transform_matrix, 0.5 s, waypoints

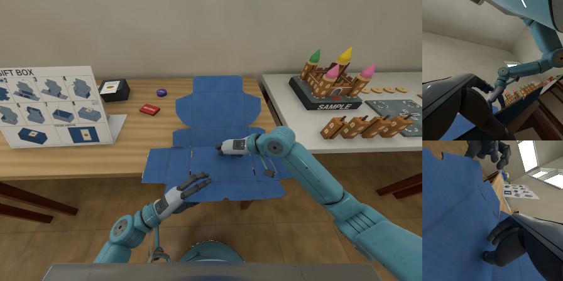R 479 -65 820, 38 7 -92, 13 98 13, 24, tips 14 27 124, 21 66 125, 4 66 125. L 320 31 850, 45 -79 -42, -30 31 -90, 96, tips 15 15 122, 21 -100 126, 4 -104 125. Base. Head 0 52. Camera 163 1 1300, 62 0 -78, 0 -100 0
right matrix: -0.918 0.126 0.377 0.479 0.165 0.984 0.072 -0.065 -0.362 0.128 -0.923 0.820; gripper: 0.024; thumb: 0.014 0.027 0.124; index: 0.021 0.066 0.125; middle: 0.004 0.066 0.125
left matrix: -0.840 -0.298 0.454 0.320 -0.534 0.308 -0.787 0.031 0.095 -0.903 -0.418 0.850; gripper: 0.096; thumb: 0.015 0.015 0.122; index: 0.021 -0.100 0.126; middle: 0.004 -0.104 0.125
base: 0.000 0.000 0.000
head: 0.001 0.901

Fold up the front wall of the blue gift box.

right matrix: -0.925 0.126 0.358 0.478 0.166 0.983 0.082 -0.066 -0.342 0.136 -0.930 0.804; gripper: 0.032; thumb: 0.023 0.020 0.126; index: 0.021 0.066 0.126; middle: 0.004 0.067 0.125
left matrix: -0.792 -0.471 0.388 0.338 -0.598 0.474 -0.647 0.020 0.121 -0.744 -0.657 0.864; gripper: 0.095; thumb: 0.014 0.007 0.125; index: 0.021 -0.105 0.124
